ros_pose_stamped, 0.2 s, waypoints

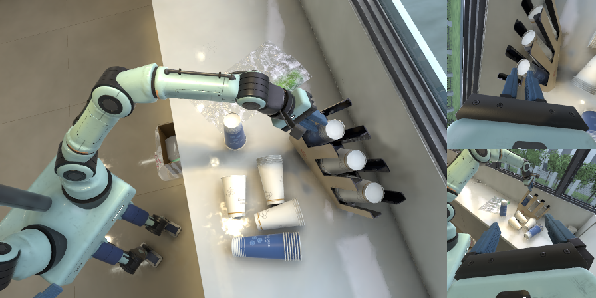R 266 -70 396, 23 96 -16, 89 -14 43, 94. L 510 574 323, 62 36 -70, -45 -57 -69, 20. Camera 545 213 1009, -27 25 -93, 84 53 -10
right_pose: {position: {x: 0.2655, y: -0.0703, z: 0.3965}, orientation: {x: -0.476, y: -0.593, z: -0.586, w: 0.279}}
right_gripper: {position: 0.0940}
left_pose: {position: {x: 0.5105, y: 0.5743, z: 0.3230}, orientation: {x: -0.855, y: 0.347, z: -0.237, w: 0.306}}
left_gripper: {position: 0.0200}

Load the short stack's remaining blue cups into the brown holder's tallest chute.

right_pose: {position: {x: 0.2662, y: -0.0701, z: 0.3973}, orientation: {x: -0.477, y: -0.593, z: -0.586, w: 0.279}}
left_pose: {position: {x: 0.4253, y: 0.5587, z: 0.3166}, orientation: {x: -0.887, y: 0.246, z: -0.381, w: 0.083}}
left_gripper: {position: 0.0620}
